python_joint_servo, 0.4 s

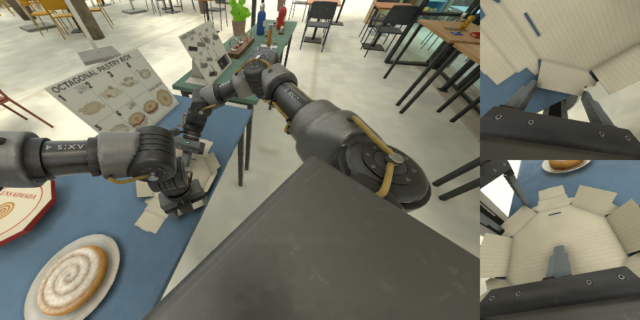R joints 91 31 -119 80 -34 50 -144, 525 -138 817, -36 68 -64, 88 47 1, 0. L joints 102 -14 -108 105 -67 6 12, 364 -71 822, 0 0 -100, -29 -96 0, 87. Torso joints 645. Base. Camera 105 -51 1334, 46 -43 -78, -68 -73 0
right.servo_j([1.595, 0.547, -2.080, 1.402, -0.599, 0.881, -2.505])
right.gripper.move(0.000)
left.servo_j([1.774, -0.245, -1.880, 1.837, -1.175, 0.096, 0.203])
left.gripper.move(0.087)
torso.move(0.645)
base.move(0.000, 0.000, 0.000)

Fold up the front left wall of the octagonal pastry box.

right.servo_j([1.592, 0.543, -2.085, 1.399, -0.601, 0.874, -2.506])
left.servo_j([1.833, -0.231, -1.842, 1.779, -1.195, 0.180, 0.141])
left.gripper.move(0.083)
